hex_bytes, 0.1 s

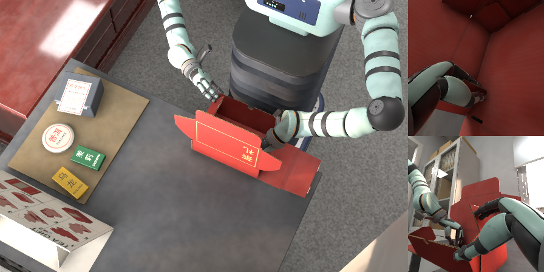R 41 1531 844, 73 30 -61, -23 -73 -64, 72, tips 13 -3 105, 18 81 105, 4 82 105. L 141 1604 654, -12 98 -14, 92 16 35, 0, tips 11 -35 104, 18 -43 106, 3 -44 105. Base. Camera 2420, 0 91 42, 100 0 0

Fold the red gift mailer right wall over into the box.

7C38308388747BC7D61A38008008008008008007F37FE7FD800800800800800800FFF800800800800800800800800800800800800
